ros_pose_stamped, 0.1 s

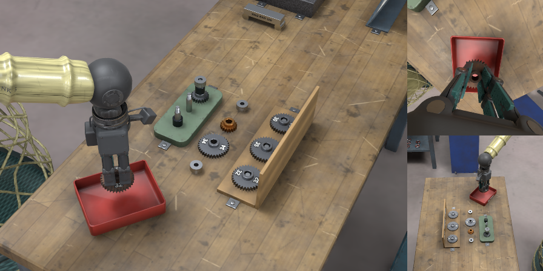R 741 -160 95, 0 0 -100, 62 -79 0, 23. Base. Camera 1270 -796 1042, -33 61 -72, 87 49 2
pose: {position: {x: 0.7414, y: -0.1597, z: 0.0955}, orientation: {x: 0.945, y: 0.327, z: -0.002, w: 0.001}}
gripper: {position: 0.0229}
base: {forward: 0.0000, left: 0.0000, turn_left: 0.000}

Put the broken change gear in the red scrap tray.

pose: {position: {x: 0.7412, y: -0.1612, z: 0.0859}, orientation: {x: 0.950, y: 0.313, z: -0.001, w: 0.003}}
gripper: {position: 0.0000}
base: {forward: -0.0001, left: 0.0000, turn_left: 0.000}
